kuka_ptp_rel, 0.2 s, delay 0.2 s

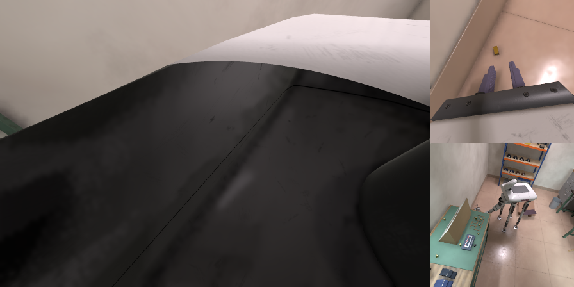R joints -11 58 114 85 133 27 -14, 609 -443 105, 11 -65 -75, -99 -16 -1, 30. Torso joints 153. Base. Head -52 52. Camera 217 -59 938, 38 -49 -78, -78 -62 0

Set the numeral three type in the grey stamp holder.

PTP_REL {A1 1.85, A2 0.09, A3 0.41, A4 -2.37, A5 -1.04, A6 -1.58, A7 -0.02}
